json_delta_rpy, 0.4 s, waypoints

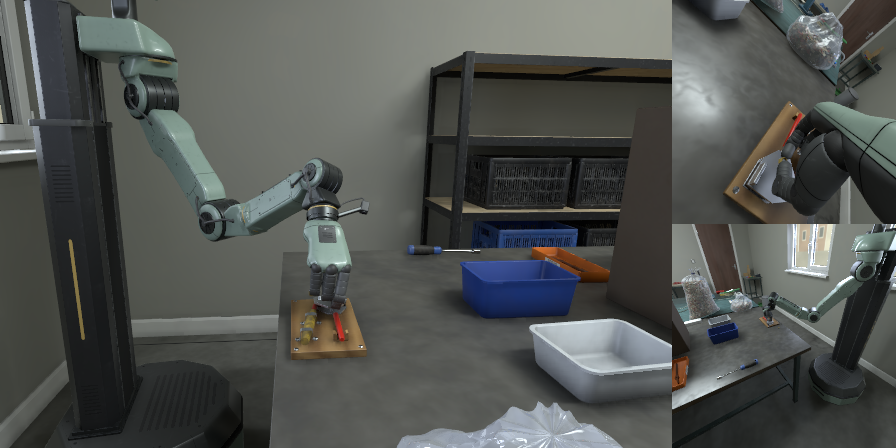R 479 -529 30, -5 8 -100, -6 -100 -8, 0, tips 22 43 127, 25 67 130, 8 54 76, -13 51 68. Base. Camera 316 -1266 361, 22 95 -22, 97 -22 1

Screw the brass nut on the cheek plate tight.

{"arm": {"position": {"x": 1.0, "y": 1.1, "z": -1.1}, "rotation": {"roll": -1.1, "pitch": 1.9, "yaw": -16.8}, "thumb": {"thumb_x": 1.9, "thumb_y": 6.1, "thumb_z": -1.9}, "index": {"index_x": 1.7, "index_y": -7.3, "index_z": -4.1}, "middle": {"middle_x": 0.0, "middle_y": -0.1, "middle_z": -0.1}, "ring": {"ring_x": 0.0, "ring_y": -0.1, "ring_z": 0.0}}, "base": {"forward": 0.1, "left": 0.0, "turn_left": 0.0}}
